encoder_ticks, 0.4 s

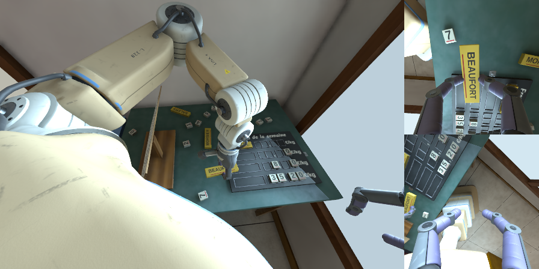R joints 139 25 -112 127 -63 35 -68, 293 -181 1134, 1 0 -100, -18 -98 0, 40, tips 0 -29 146, 0 28 147. L joints 101 11 -108 122 -71 1 71, 279 123 959, 0 0 -100, 61 79 0, 25, tips 0 20 145, 0 -22 146. Torso joints 570. Base. Head 40 52. Camera 75 48 1432, 47 39 -79, 64 -77 0
3634,2328,779,3490,1329,2445,1278,40,0,-29,146,0,28,147,3201,2179,822,3438,1240,2056,2860,25,0,20,145,0,-22,146,570,0,0,2048,2502,2643

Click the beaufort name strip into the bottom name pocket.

3631,2332,772,3484,1327,2443,1266,40,0,-29,146,0,28,147,3200,2174,821,3426,1240,2061,2852,10,0,-10,130,0,25,116,570,30,-32,2031,2502,2643
